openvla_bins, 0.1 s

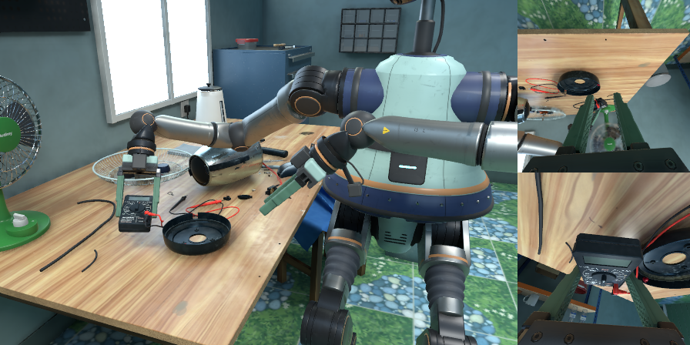R -290 95 934, 1 96 -26, 98 5 21, 69. L 20 64 781, -69 61 38, -23 32 -92, 32. Camera 489, 0 -94 -34

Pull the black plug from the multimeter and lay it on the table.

145 124 123 140 109 132 175 121 128 137 123 139 141 96
